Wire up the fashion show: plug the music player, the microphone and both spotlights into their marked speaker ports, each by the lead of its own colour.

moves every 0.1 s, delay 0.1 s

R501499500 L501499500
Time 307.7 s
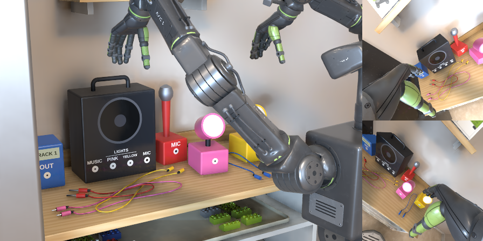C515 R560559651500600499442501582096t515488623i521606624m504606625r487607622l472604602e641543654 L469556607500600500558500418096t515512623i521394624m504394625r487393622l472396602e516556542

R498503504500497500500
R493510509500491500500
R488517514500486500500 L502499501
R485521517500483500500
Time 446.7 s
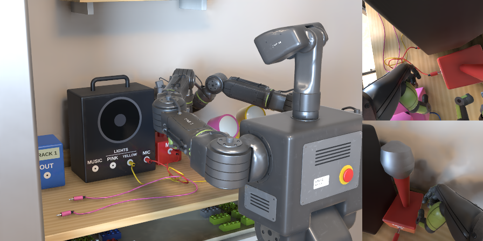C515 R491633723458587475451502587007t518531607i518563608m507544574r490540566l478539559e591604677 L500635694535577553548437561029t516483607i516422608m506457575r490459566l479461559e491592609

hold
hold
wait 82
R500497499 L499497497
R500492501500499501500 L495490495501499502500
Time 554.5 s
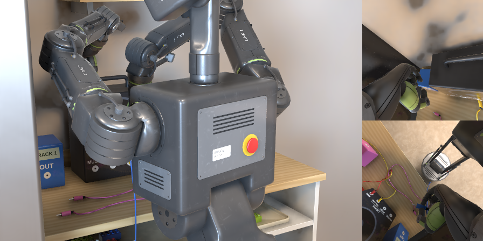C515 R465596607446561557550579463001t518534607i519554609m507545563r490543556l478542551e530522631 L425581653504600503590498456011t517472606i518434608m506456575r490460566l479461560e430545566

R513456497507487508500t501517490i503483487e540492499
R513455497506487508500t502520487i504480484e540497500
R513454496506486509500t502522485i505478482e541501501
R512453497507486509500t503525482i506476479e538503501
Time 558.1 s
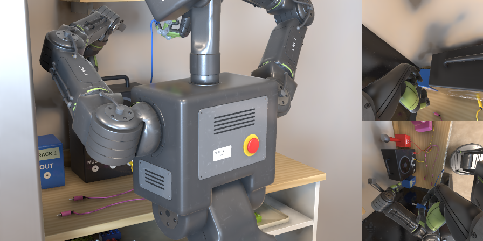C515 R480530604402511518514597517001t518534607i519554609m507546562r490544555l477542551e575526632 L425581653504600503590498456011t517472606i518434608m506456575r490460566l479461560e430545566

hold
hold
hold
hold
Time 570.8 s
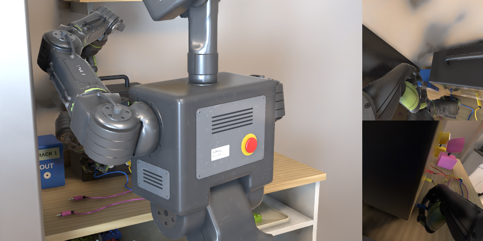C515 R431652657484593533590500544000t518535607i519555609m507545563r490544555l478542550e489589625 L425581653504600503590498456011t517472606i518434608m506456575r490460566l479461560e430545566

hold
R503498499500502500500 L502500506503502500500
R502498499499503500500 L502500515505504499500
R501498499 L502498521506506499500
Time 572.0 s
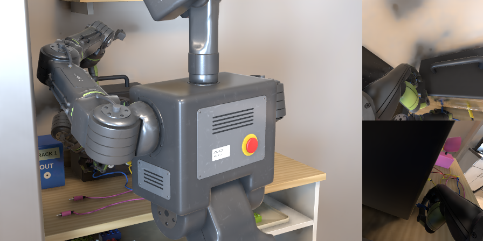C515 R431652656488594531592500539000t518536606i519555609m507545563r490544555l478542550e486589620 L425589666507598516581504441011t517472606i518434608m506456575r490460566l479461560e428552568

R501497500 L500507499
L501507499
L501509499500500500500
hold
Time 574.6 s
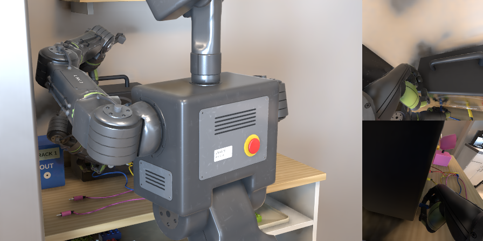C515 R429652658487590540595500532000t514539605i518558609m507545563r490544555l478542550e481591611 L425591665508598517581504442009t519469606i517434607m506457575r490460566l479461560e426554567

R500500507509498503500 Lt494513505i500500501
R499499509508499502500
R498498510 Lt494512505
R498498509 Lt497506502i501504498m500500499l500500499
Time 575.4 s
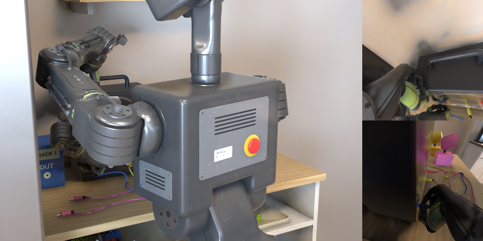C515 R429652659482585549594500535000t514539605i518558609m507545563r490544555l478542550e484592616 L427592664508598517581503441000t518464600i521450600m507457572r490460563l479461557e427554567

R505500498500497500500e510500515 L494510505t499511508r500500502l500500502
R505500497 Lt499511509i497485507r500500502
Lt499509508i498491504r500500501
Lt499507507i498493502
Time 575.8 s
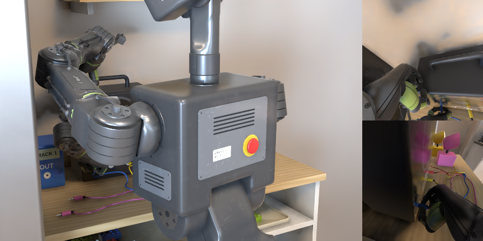C515 R429652659480585549592500539000t516538606i519557609m507545563r490544555l478542550e487592622 L425591665508598517581504441010t518471603i518436607m507457574r490460565l479461559e427554567

hold
Rt505525482i506472478 Lt498506507i499496502
R503499499500500500500t502512493i502486492 L501513500
R502499501t500499500i500501500 L501510500i499498502
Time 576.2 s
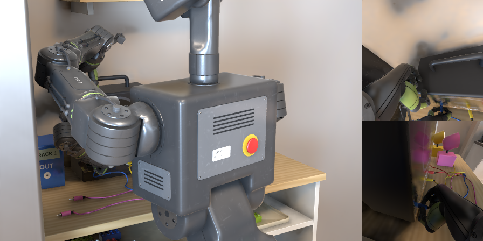C515 R429652659480585549592500539000t516537607i519557609m507545563r490544555l478542550e487592622 L425591665508598517581504441012t518472605i517433608m507457574r490460566l479461559e427554567

R500499502t500498499i500503499 L501508500t498506506i499499501
R500499502t500496499i498505499 L501506500
Rt501490500i499511499m500499504r500499502l500500502 L501503500i500501500
Rt501490501i498508499m500499506r500497504l500499503 L502501499i500502499
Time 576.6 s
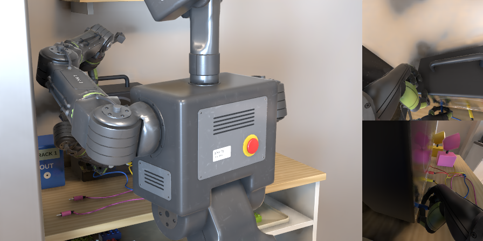C515 R429651660480585549592500539005t516533606i519561609m507545563r490544556l478542550e487592622 L425590665508598517581503442013t518472607i517431609m507457574r490460566l479461559e427554567

R503496496t501495500m499500506r500497507l501498506 L502499499t498505503i501503499
R505490491t501500500i499500500m499500506r500499503l500499503 L503497498t498505502
R506487489m500500505r500500502l501498503 L503497498
R506487489500499500500t500501500i500499500r500500502l501499503 Lt500502500
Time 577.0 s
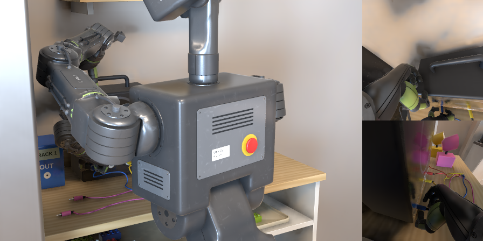C515 R430649658480585548592500539014t517526606i517567608m506544571r490541561l478540555e489591624 L425590666507598516581503441015t516475610i518434608m507457574r490460566l479461559e428553568

R503487489500494500500m500500502l501499503 L501498498t500500499
R500486489500487499500r500500502 Lt501496497
R498488490499483498500r500500502l500500501
R497490490499481498500l500500501 Lt501496498
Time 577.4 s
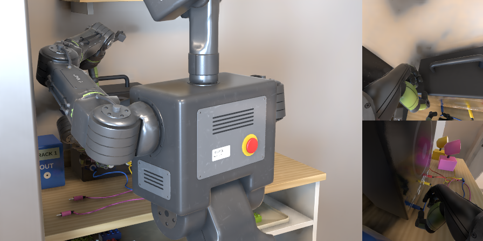C515 R431644654475585546588500548013t517527606i517567608m506544574r490541564l479539558e492587629 L425589666507598516581504441015t516475609i518434608m507457574r490460566l479461559e427553567

R496492489499481499500r500500502 Lt501498499
R495494489499481499500
R495497489499481498500
R495498489500481498500
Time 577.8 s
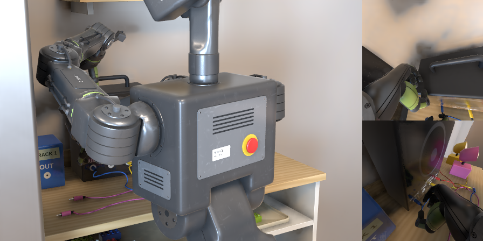C515 R428641649464587535568499573013t517527606i517567608m506544574r490541566l479539559e497583634 L425589666507598516581504441011t517472607i518434608m507457574r490460566l479461559e427553567

R494500489500482498500
R494501489499482498500
R494502487499481498500
R494504486499481498500
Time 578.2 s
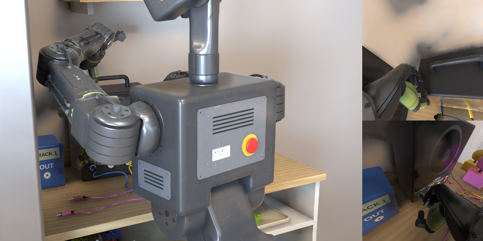C515 R425642644459588523545497589013t517527606i517567608m506544574r490541566l479539559e500580637 L425589666507598516581504441011t517472606i518434608m507457574r490460566l479461559e427553567

R494505486499481497500
R494506486499482497500
R495505485499482497500
R496504484499481497500
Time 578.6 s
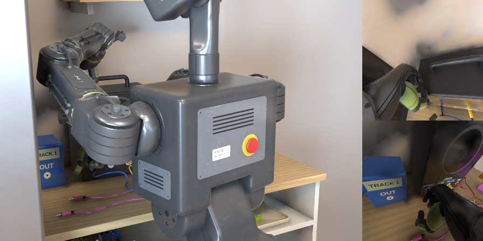C515 R422644637458590510518497598013t517527606i517567608m506544574r490541566l479539559e502579639 L425589666507598516581504441011t517472606i518434608m507457574r490460566l479461559e427553567

R499503483500481497500
R502502483500482498500
R504502484499482498500
R506504485498481498500
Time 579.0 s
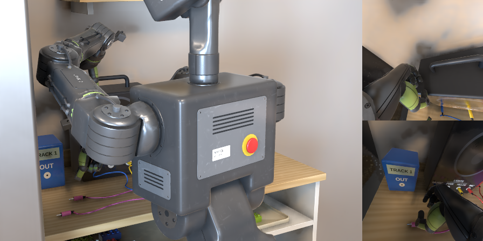C515 R422646630460592498490498599013t517527606i517567608m506544574r490541566l479539559e505578641 L425589666507598516581504441011t517472606i518434608m507457574r490460566l479461559e427553567

R507509487499481499500
R506514490499482500500
R504517493499486500500
R503517496499492500500
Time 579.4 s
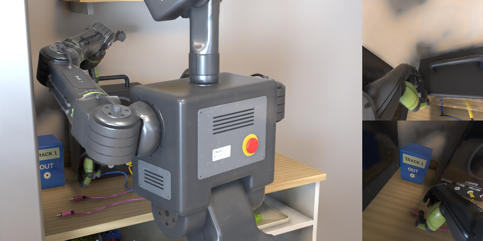C515 R424651625464592486463499593013t517527606i517567608m506544574r490541566l479539559e511578645 L425589666507598516581504441011t517472606i518434608m507457574r490460566l479461559e427553567

R501511498
hold
hold
hold
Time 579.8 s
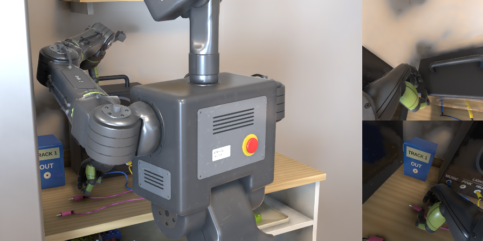C515 R425655624465592484459500591013t517527606i517567608m506544574r490541566l479539559e513581645 L425589666507598516581504441011t517472606i518434608m507457574r490460566l479461559e427553567

R498503499
R495506499
R494508499500500501500
R495508498
R497507498
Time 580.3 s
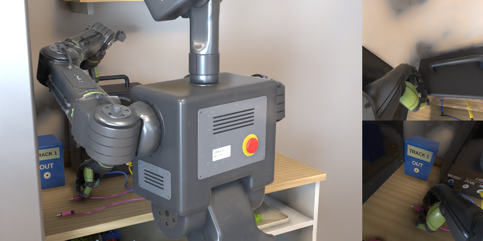C515 R423658624464592484459500591013t517527606i517567608m506544574r490541566l479539559e511583645 L425589666507598516581504441011t517472606i518434608m507457574r490460566l479461559e427553567

R499505499
R500505499
R501504499
R501502499
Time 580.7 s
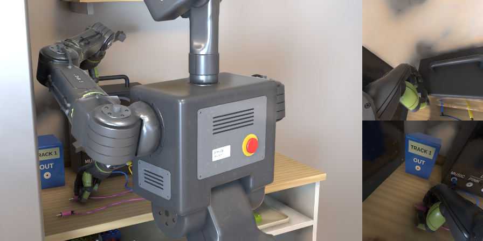C515 R422661624464592484459500591013t517527606i517567608m506544574r490541566l479539559e510585644 L425589666507598516581504441011t517472606i518434608m507457574r490460566l479461559e427553567

R500502500
hold
hold
hold
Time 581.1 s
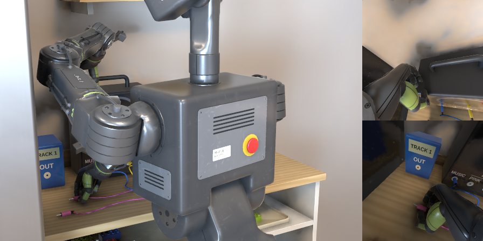C515 R422662624464592484459500591013t518527606i518566608m506544574r490541566l479539559e510586644 L425589666507598516581504441011t517472606i518434608m507457574r490460566l479461559e427553567

Rt500505500i500495500
hold
hold
R501501498i501495500
hold
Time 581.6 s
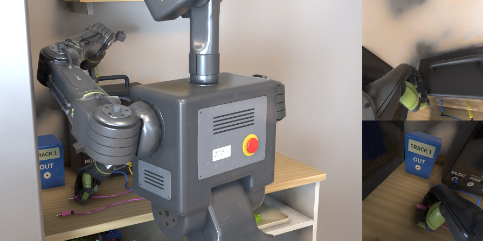C515 R422662625464592484459500591007t518531606i518562607m506544574r490541566l479539559e510586644 L425589666507598516581504441011t517472606i518434608m507457574r490460566l479461559e428553568

Rt499502500i500495500
Rt499503501i500496501
Ri500496501
Rt500501499i500498499
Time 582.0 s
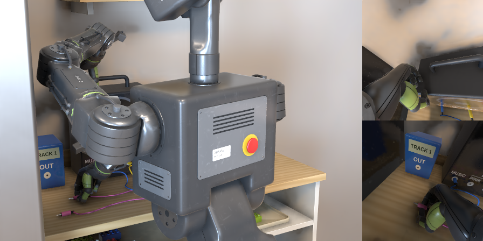C515 R422661624464592484459500591002t518533606i518557608m506544574r490541566l479539559e510586644 L425589666507598516581504441011t517472606i518434608m507457574r490460566l479461559e428553567

Rt501506496i502494495m500500498r500500497l500501498
Rt501511493i502489492m500500497l501500497
Rt501512494i502489493m500500497r500500497l501500497
Rt501512494i502488494m500500497r500500497l501500497
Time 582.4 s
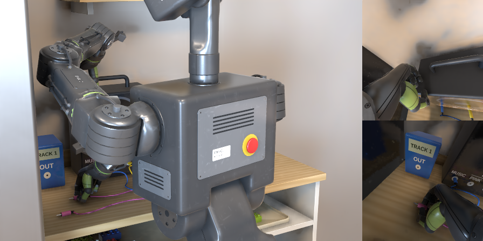C515 R422662624464592484459500591000t518535605i519556606m506544572r490541563l479539557e510586644 L425589666507598516581504441011t517472606i518434608m507457574r490460566l479461559e428553567

Ri502488494m500500497
Rm500500497r499500497l500500498
Rt501512494m500500497r499500497l500500498
hold
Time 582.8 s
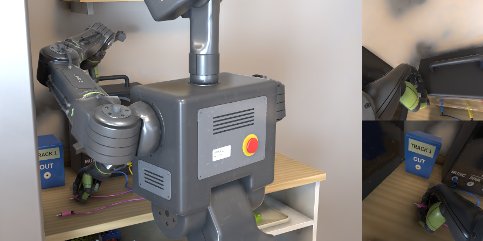C515 R422662624464592484459500591000t518535605i521556607m506544568r490540560l479539554e510586644 L425589666507598516581504441011t517472606i518434608m507457574r490460566l479461559e428553567

Rm500500497r500501497l500501498
hold
hold
Rt503519488i503482487m500501499r500502499l500501499
Rt504526482i504476481m500501499
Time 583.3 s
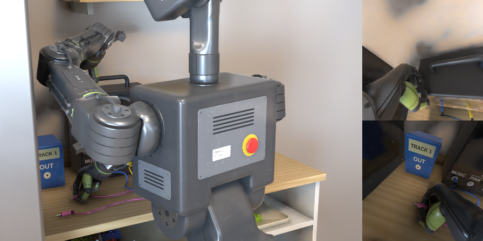C515 R422662624464592484459500591000t518535605i520556607m506544564r490541557l479540552e510586644 L425589666507598516581504441011t517472606i518434608m507457574r490460566l479461559e428553567

Rm500501499
R501499499t504527482i506475481l500501500
R501497499m500500499
R501494499t504526481i506475479
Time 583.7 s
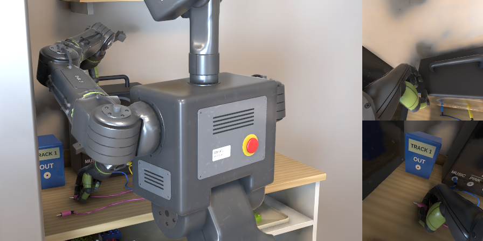C515 R422662624464592484459500591000t518536605i519556607m506545563r490543556l478541551e510585644 L425589666507598516581504441011t517472606i518434608m507457574r490460566l479461559e428553567

R500490499t504524482i506475480r500500499
R500487499t503521486i505478484m500501499r500501498l500501499
R500491498t502517490i504482488m500501498l500501498
Rt502513493i503485491
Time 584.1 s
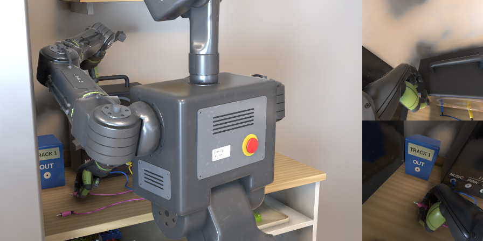C515 R422659624464592484459500591000t518537605i519556608m506545563r490543556l478542551e511583644 L425589666507598516581504441011t517472606i518434608m507457574r490460566l479461559e427553567

Rt502512494i503486492
Rt502512493m500500501l501499501
R501497499
R501489499499500497500
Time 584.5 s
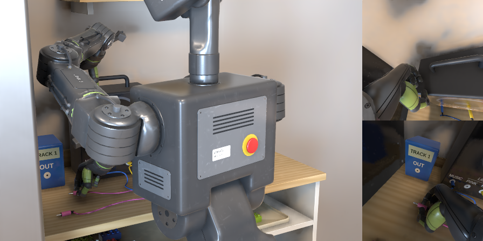C515 R422658624464592484459500591000t518536606i519556608m506546561r490544554l478543549e511583644 L425589666507598516581504441011t517472606i518434608m507457574r490460566l479461559e427553567

R500480500496500494500r499499501
R500474499493501490500t501514492i503485490m500499501
R500471499491502487500t501513493i503487491
R501469497491504486500t501514492i503485490
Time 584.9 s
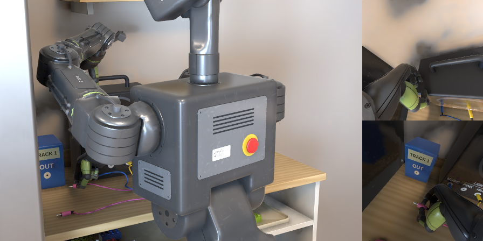C515 R422651624472593479460509591000t518536606i519556608m506545562r490543555l478542550e510577644 L425589666507598516581504441011t517472606i518434608m507457574r490460566l479461559e427553567

R502469497492506485500
R504472497494509486500
R506475497497512487500t502514492
R508481498500514489500t502513493i503486491
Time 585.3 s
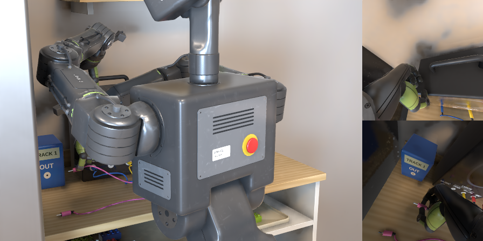C515 R424638623489595469473527592000t518536606i519556608m506545563r489543556l478542550e507567642 L425589666507598516581504441011t517472606i518434608m507457574r490460566l479461559e427553567

R508487499502515491500t502516491i503484489
R509493501503516493500r500501500
R510497502504517494500t502513493i503487491
R510500503506517496500
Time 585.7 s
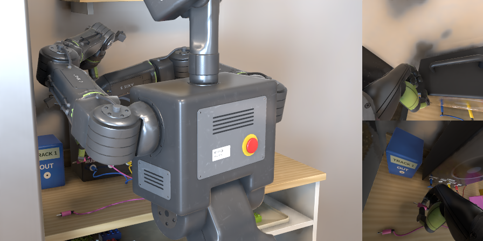C515 R427632624496596472498528596000t518536606i519556608m506545563r489543556l478542550e502563637 L425589666507598516581504441011t517472606i518434608m507457574r490460566l479461559e427553567

R510501504507517497500
R511503504507517497500
R511504505507516498500
R511505506507516499500
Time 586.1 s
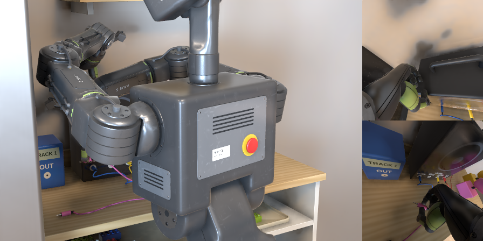C515 R431633626495598481521520596000t519536606i519556608m506545563r490544556l478542550e498562635 L425589666507598516581504441011t517472606i518434608m507457574r490460566l479461559e427553567

R512505508507516499500
R513505509508516499500
R513505511509516499500
R513506512509516499500
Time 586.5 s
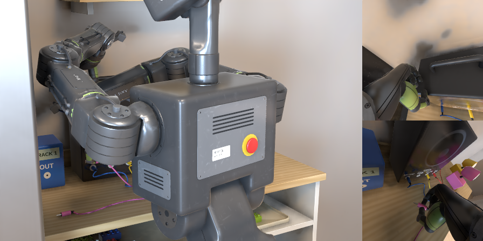C515 R436636630493600493544509589000t519536606i519556608m506545563r490544556l478542550e497563633 L425589666507598516581504441011t517472606i518434608m507457574r490460566l479461559e427553567

R513506513509516500500
R514505514509515500500
R514505515510515500500
R514506516511515501500
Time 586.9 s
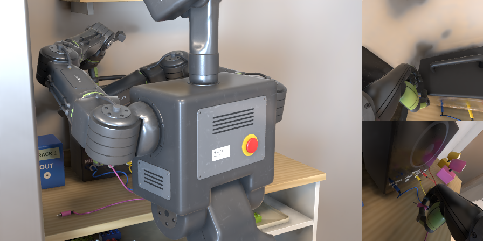C515 R442639637494599510567496575000t519536606i519556608m506545563r490544556l478542550e496566633 L425589666507598516581504441011t517472606i518434608m507457574r490460566l479461559e427553567

R513506517511515501500
R511506517511514501500
R510505516511513501500
R507505514509511501500
